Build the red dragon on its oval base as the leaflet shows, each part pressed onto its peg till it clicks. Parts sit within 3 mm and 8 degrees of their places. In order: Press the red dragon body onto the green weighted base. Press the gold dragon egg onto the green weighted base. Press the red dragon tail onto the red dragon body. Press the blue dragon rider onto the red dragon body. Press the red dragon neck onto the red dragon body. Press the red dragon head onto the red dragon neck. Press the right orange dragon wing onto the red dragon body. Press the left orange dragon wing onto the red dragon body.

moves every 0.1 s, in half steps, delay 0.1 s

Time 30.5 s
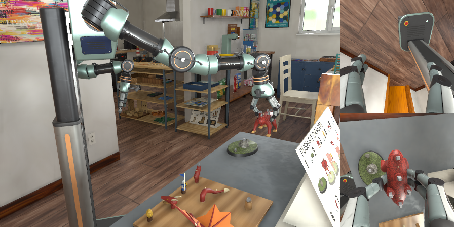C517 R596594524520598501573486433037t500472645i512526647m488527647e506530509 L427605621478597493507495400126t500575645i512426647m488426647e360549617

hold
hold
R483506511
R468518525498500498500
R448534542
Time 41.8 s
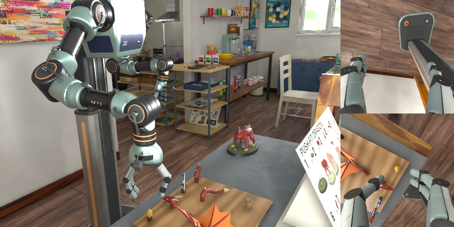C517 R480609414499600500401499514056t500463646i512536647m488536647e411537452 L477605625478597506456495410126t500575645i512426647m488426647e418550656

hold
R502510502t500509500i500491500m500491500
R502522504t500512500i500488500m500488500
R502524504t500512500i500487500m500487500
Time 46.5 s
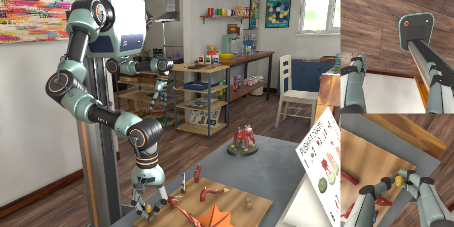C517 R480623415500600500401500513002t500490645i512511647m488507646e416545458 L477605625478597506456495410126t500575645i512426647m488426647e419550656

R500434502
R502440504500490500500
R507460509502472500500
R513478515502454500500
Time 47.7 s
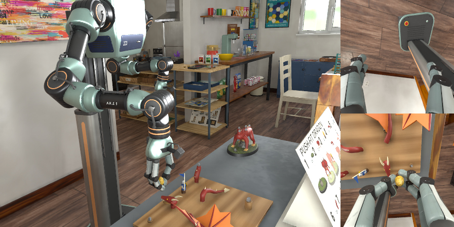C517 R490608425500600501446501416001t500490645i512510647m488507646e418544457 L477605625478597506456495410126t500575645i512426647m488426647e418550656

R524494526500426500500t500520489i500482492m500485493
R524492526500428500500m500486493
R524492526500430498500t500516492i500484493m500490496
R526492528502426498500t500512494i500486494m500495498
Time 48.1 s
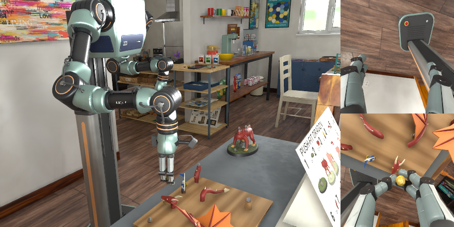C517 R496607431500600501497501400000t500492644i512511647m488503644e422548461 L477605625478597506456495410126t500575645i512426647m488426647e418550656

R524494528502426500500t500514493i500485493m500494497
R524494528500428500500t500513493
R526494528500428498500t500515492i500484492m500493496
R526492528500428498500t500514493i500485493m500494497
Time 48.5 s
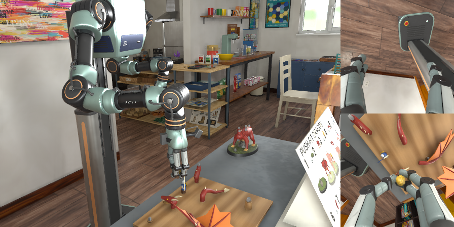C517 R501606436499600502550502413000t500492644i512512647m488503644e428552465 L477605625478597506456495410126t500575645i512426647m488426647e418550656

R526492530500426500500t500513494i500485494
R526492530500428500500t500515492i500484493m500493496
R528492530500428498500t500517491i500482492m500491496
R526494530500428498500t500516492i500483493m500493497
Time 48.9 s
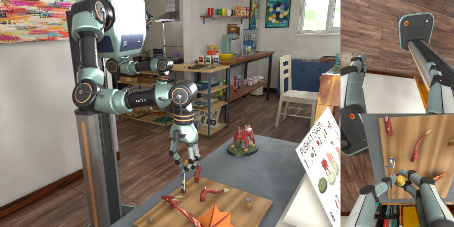C517 R507605442499600502588502452000t500492644i512512647m488502644e434555470 L477605625478597506456495410126t500575645i512426647m488426647e418550656

R526492528500428498500t500513494i500485494m500495498
R526492530502426500500t500515493i500483493m500493497
R527492532502426500500t500513493i500485493m500494497
R528494530500426498500t500515492i500483493m500493496
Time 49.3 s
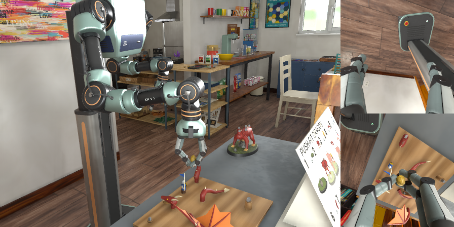C517 R513604449499600502600501504000t500492644i512512647m488503644e441557475 L477605625478597506456495410126t500575645i512426647m488426647e418550655

R528494530500426498500t500517491i500482492m500491496
R526492530500426498500t500518490i500481491m500491495
R525492532500426498500
R525494532500428498500
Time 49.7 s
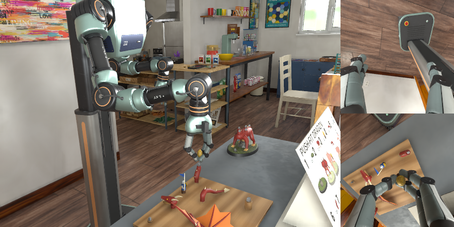C517 R519603455499600502583500556000t500492644i512512647m488502644e446558481 L477605625478597506456495410126t500575645i512426647m488426647e418550656

R525494532500428498500t500516492i500482492m500492496
R525492532500428498500t500517490i500481491m500491495
R525492532500428498500t500515492i500483492m500493496
R525492532498426498500t500513494i500485494m500495498
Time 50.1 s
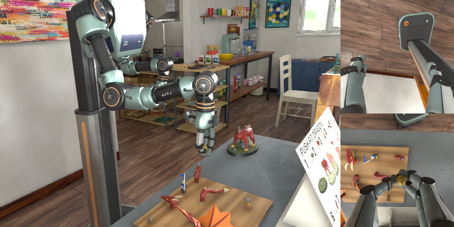C517 R526602462499600502542499591000t500492644i512512647m488502644e452558487 L477605625478597506456495410126t500575645i512426647m488426647e418550656

R525494532498426498500t500514493i500483493m500493497
R525492532500428500500t500517491i500482492m500492496
R523492532500428500500t500518490i500481491m500491495
R523494532500426498500
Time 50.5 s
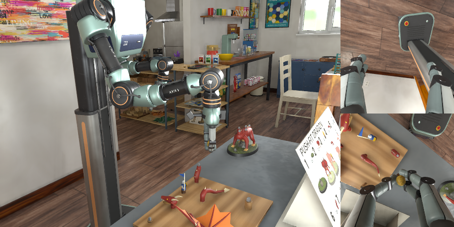C517 R531601468499600501489499599000t500493644i512512647m488502644e458558493 L477605625478597506456495410126t500575645i512426647m488426647e418550656

R523494534500426498500t500516492i500482492m500492496
R523492534498426498500t500517490i500480491m500491495
R521492534498426498500t500516491m500494497
R519494532498432500500i500486494m500495498
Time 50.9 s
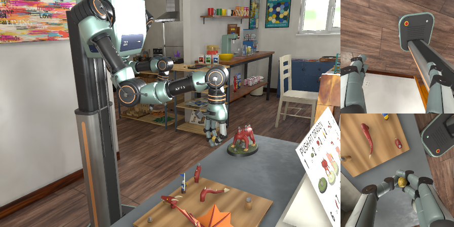C517 R537600475500600500439500579000t500498642i512506645m488497641e463557499 L477605625478597506456495410126t500575645i512426647m488426647e418550656

R518494526500444500500
R513496517500460500500t500510495i500489495m500497500
R505496510500476500500t500507497i500491496m500500501
R500496504500488498500
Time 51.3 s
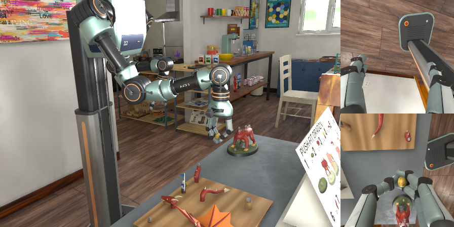C517 R540599480500600500417500556000t500498642i512505645m488497642e466556503 L477605625478597506456495410126t500575645i512426647m488426647e418550656

R498498502500496498500m500499500
Rt500508496
Ri500490496
hold
hold
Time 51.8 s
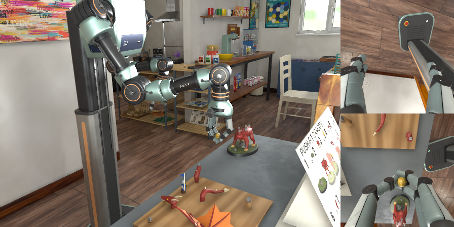C517 R540599480500600500416500554000t500498643i512506646m488497642e465556503 L477605625478597506456495410126t500575645i512426647m488426647e418550656

hold
R496498498
hold
hold
hold
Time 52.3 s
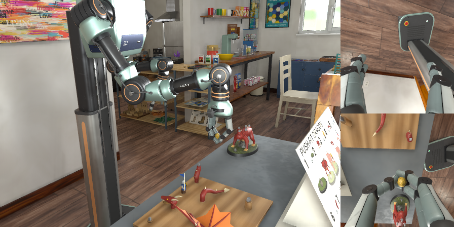C517 R540599479500600500416500554000t500498643i512506646m488497642e465556503 L477605625478597506456495410126t500575645i512426647m488426647e418550656

B500500504
B500500516
R498498500 B500500533
B500500548
B500501559
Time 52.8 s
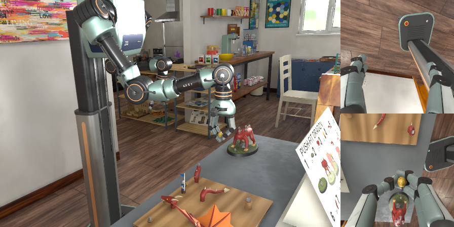C517 R546599487500600500413500548000t500498643i512506646m488497642e471556506 L474605628477597504462495408126t500575645i512426647m488426647e411550655

B500501566
B501501567
B501500561
B500500552
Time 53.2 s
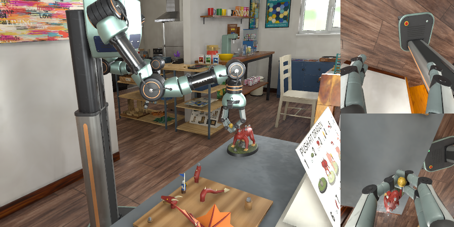C517 R561599512500600500405500531000t500498643i512506646m488497642e484556517 L463605637477597500480495402126t500575645i512426647m488426647e397550651

B500500538
B500500521
hold
hold
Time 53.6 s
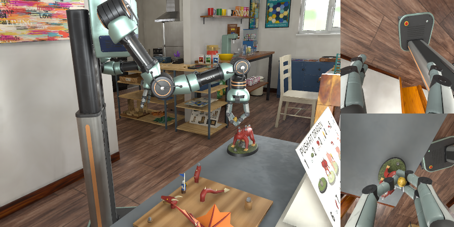C517 R567599526500600500402500521000t500498643i512506646m488497642e489556521 L457605640477597497490495401126t500575645i512426647m488426647e391549648

hold
hold
hold
R500488524510506501500 L515494487492504495500
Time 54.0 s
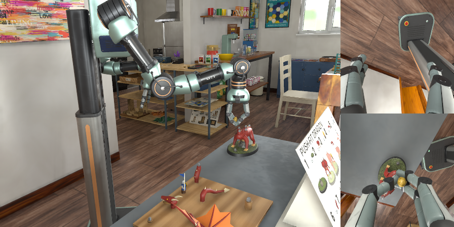C517 R567599525500600500402500521000t500498643i512506646m488497642e488556521 L457605640477597497490495401126t500575645i512426647m488426647e391550648

R504478550524514504500 L536486471483508491500
R506468579536520507500 L562480453471510484500
R504464595543526512500 L579476440462514479500
R504460605547528516500t500509495i500489495m500498499 L587474437458514476500
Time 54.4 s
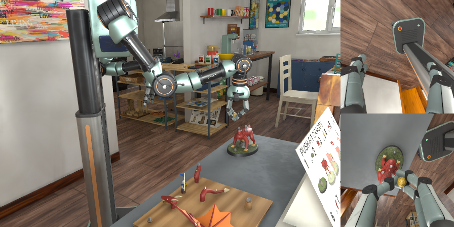C517 R568594538498598520406492532000t500498643i512505646m488497642e492554523 L467602632485597483483481403126t500575645i512426647m488426647e399555649

R501456606549528520500t500511494i500488494m500496499 L592474435458512475500
R498456604550530526500t500513493i500486494m500495498 L594474435460510473500
R496456602550530530500t500514492i500485493m500494498 L596472436460508471500
R496456596549528534500 L597474438460506471500
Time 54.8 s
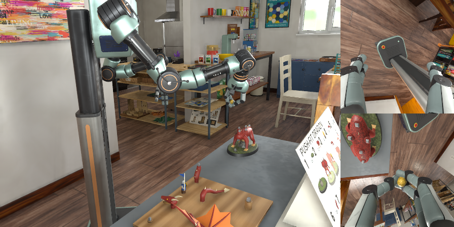C517 R568585562491584553418463544000t500498643i512505646m488497642e496551525 L488596618500590456468458415126t500575645i512426647m488426647e412561650

R495458588547524536500t500514492m500494497 L599476442462504471500
R494466568538520531500 L603474446460502469500
R497476542526512522500 L602474450462498469500
R496486524517506515500t500512493i500488494m500496498 L606474456463496467500
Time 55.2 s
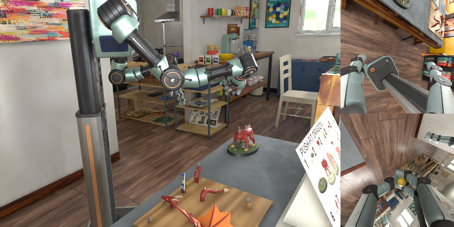C517 R568577579485562577437434540000t500498643i512504645m488497642e498549527 L510591605515572432455444430126t500575645i512426647m488426647e425566646

R497492512507504507500t500509496i500491496m500498500 L605476462463494467500
R498496504504502502500 L609476467463490467500
L608476475465488467500
Rm500497499 L600476482466488471500
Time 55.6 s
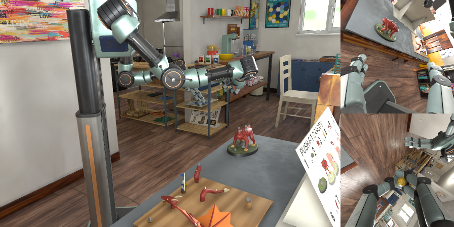C517 R568576582483556581442428538000t500498643i512504646m488497643e498549527 L534585597533545417444438444126t500575645i512426647m488426647e437568643

L591478489470486473500
Ri500490496 L569484496478488480500
L544490498485490487500
Rt500510495 L524494500493494493500
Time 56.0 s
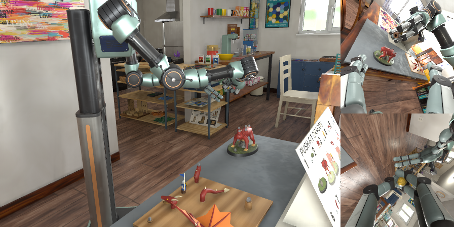C517 R568576582483556581442428537000t500498643i512504646m488497643e498549527 L552580594545522413438438452126t500575645i512426647m488426647e446568641

Ri500489495 L512496501496496496500
hold
Rm500496499
L498498498
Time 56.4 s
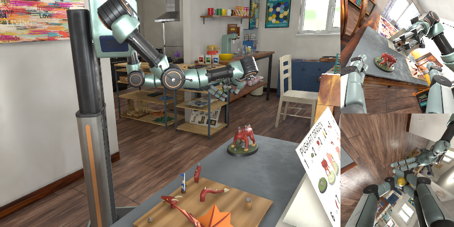C517 R568576582483556581442428537000t500498643i512504646m488497643e498549527 L555580595548518414437438452126t500575645i512426647m488426647e447568641

hold
hold
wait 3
R496498502
hold
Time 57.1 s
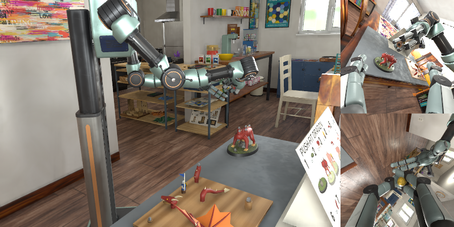C517 R568576582483556581441428537000t500498644i512504646m488497643e498549527 L555580594548518414438438452126t500575645i512426647m488426647e447568641

L496496500
hold
L498498498
R498498496498500500500 L494500498
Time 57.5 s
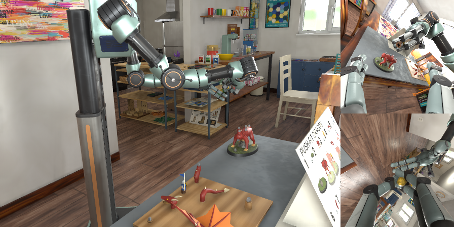C517 R567576582483556581442428538000t500498644i512504646m488497643e498549527 L555580594548518414438438452126t500575645i512426647m488426647e447568641

R498506478489502493500 L476502500505504506500
R496514455477502486500 L452508502515508513500
R490524429465502481500 L417516505526512520500
R490528407458500478500 L389522509534514527500
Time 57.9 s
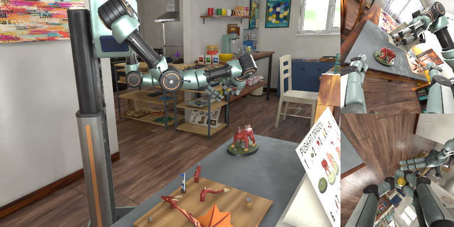C517 R567580573489569572436440549000t500498644i512504646m488497643e495552525 L545582595541531414440438449126t500575645i512426647m488426647e441568642

R486532399454500478500 L376524518537512533500
R486532397454498478500t500513493i500487494m500495497 L375526528539510535500
R484532398455496482500t500514492i500486493m500493497 L381526536539508535500
R482530398455496484500t500516490i500484492m500492496 L382528543539506535500
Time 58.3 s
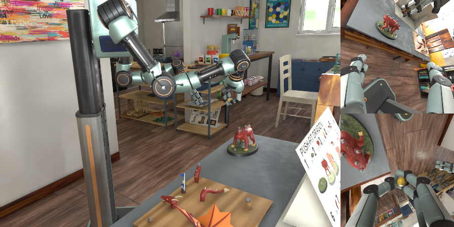C517 R565587550501590545429469563000t500498644i512504646m488497643e488557520 L519589601524562426451441435126t500575645i512426647m488426647e426566645

R480530400457496486500 L386526549539504535500
R478530402457494486500 L387524553539502535500
R476530400457494488500 L389526559541498533500
R474528402457494488500 L393526561542494531500
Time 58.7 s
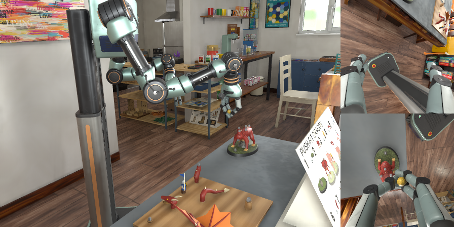C517 R560594528509599514425497566000t500498643i512503646m488497643e479561516 L494595613506585448465453419126t500575645i512426647m488426647e413562649

R472530401457492490500 L392526565542492531500
R472530401456492492500 L394526568542490531500
R472530405456492492500 L400528570544488528500
R469530409456492494500 L402528570544488526500
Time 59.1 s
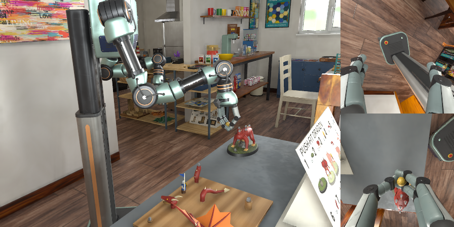C517 R554601506515597483422522558000t500498643i512503646m488497643e469565511 L472601629489597476480475405126t500575645i512426647m488426647e400555650

R472524427464494495500 L419522558536488523500
R478518448472496496500 L438516545529490516500
R486510469482498499500t500514492i500487493m500494497 L460512529519494510500
R493506483490500499500t500510495i500490495m500496499 L481506514510496505500
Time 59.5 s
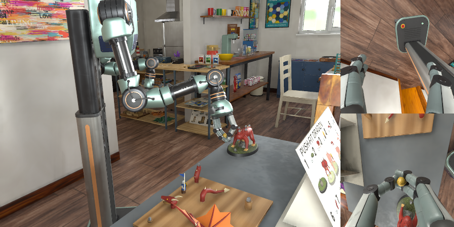C517 R550605493518592464420535549000t500498643i512503646m488497643e461566509 L458605639478598496489494401126t500575645i512426647m488426647e392550647

R497502494496500500500 L492502505
L498500502502500502500
Rt500511494
hold
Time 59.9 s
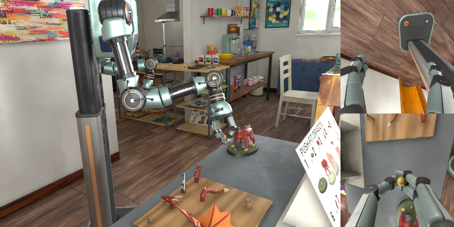C517 R549605492518591462420536548000t500498644i512503646m488497643e461567510 L457605640477597498490495401126t500575645i512426647m488426647e391550646

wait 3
Rm500496498
hold
hold
L498500500 B500500505
B500500519
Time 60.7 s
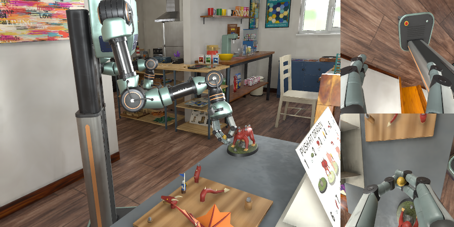C517 R550605493518591463420536548000t500498644i512503646m488497643e461567510 L457605640477597498491495401126t500575645i512426647m488426647e391550646

B500500537
B500500550
B500500555
R498498500 B500500551
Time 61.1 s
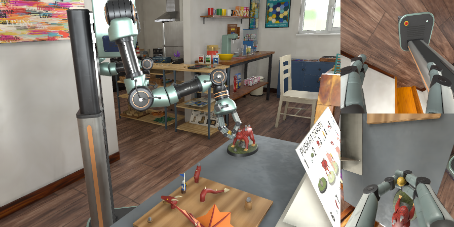C517 R560605510523591465414536537000t500498644i512503646m488497643e470567515 L448605643477597494504495400126t500575645i512426647m488426647e382550640

B500500537
B500500518
hold
hold
